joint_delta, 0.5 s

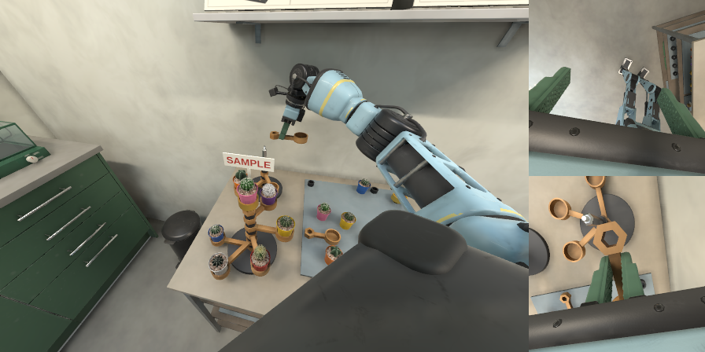R joints 108 44 -69 48 -94 93 -41, 642 -437 274, 18 19 -96, 71 -70 0, 13. L joints 25 125 14 115 130 -91 43, 334 396 420, 0 0 -100, 26 -97 0, 110. Torso joints 464. Base. Head -32 40. Camera 149 -45 591, 65 -41 -64, -53 -85 0

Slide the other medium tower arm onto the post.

R478502500585500485578488 B500500500
